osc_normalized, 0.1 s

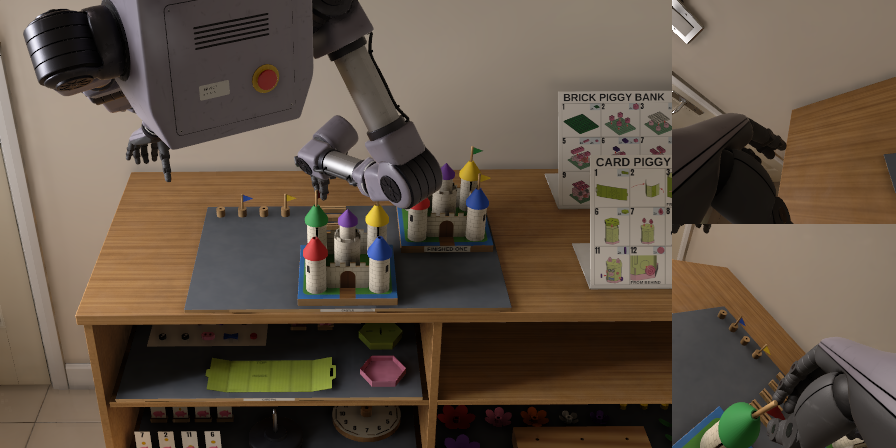R 287 -359 197, 4 -6 -100, 96 -27 6, 14, tips 15 33 124, 22 61 125, 5 61 125, -11 40 64, -27 38 58. L 615 -95 184, 0 0 -100, -100 0 0, 96, tips 15 12 123, 26 -105 124, 5 -106 125, -16 -106 122, -40 -102 103. Base. Camera -1355 562 1251, 74 -43 -52, -51 -86 -1

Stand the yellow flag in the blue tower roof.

[0.043, -0.010, 0.053, 0.007, 0.012, -0.014, 0.71, 0.000, 0.000, 0.000, 0.000, 0.000, 0.000, 0.000, 0.000, 0.000, 0.000, 0.000, 0.000, 0.000, 0.000, 0.000, 0.000, 0.000, 0.000, 0.000, 0.000, 0.000, -1.00, 0.000, 0.000, 0.000, 0.000, 0.000, 0.000, 0.000, 0.000, 0.000, 0.000, 0.000, 0.000, 0.000, 0.000, 0.000, 0.000, 0.000, 0.000]
